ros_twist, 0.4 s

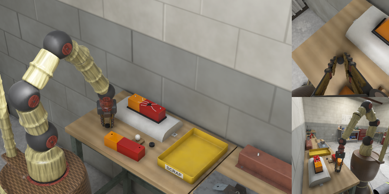R 463 134 32, 21 30 -93, 81 -59 -1, 23. Camera -635 -1319 1460, 56 60 -57, 73 -68 0

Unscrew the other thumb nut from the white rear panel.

twist: {linear: {x: 0.000, y: 0.000, z: -0.010}, angular: {x: 0.00, y: 0.00, z: 0.00}}
gripper: {position: 0.042}
